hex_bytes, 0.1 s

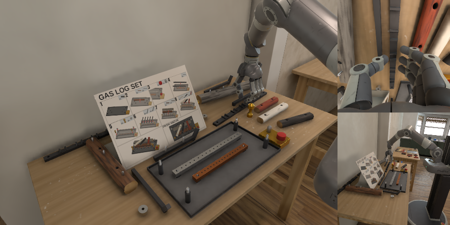R 354 578 1028, -4 100 -6, 65 -2 -76, 27, tips 0 -26 176, 30 24 178, 0 24 178, -30 25 178. Base. Camera 644, -3 54 84, 100 6 0

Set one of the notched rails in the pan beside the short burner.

8068008527EE8247E9D19800800800800800800800800800800800800800800800
